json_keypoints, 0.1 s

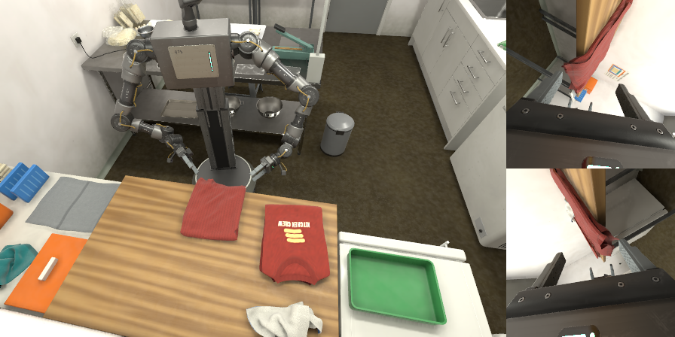R 448 -65 48, 80 55 -23, -32 7 -94, 94. L 518 255 48, 53 -81 -26, 33 -9 94, 94. Base. Camera 1303 254 1143, -61 0 -79, 4 100 -3
{"right": {"points": [351.8, -131.1, 75.7, 466.4, -69.2, 101.7, 429.7, -60.8, -5.9]}, "left": {"points": [454.5, 351.7, 79.5, 536.5, 249.6, 101.8, 499.3, 259.9, -5.3]}, "base": [0.0, 0.0, 0.000]}

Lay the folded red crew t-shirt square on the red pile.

{"right": {"points": [347.3, -128.4, 41.9, 457.2, -66.3, 83.6, 437.7, -61.3, -28.6]}, "left": {"points": [453.8, 353.7, 43.9, 529.1, 251.8, 83.5, 509.0, 257.0, -28.4]}}
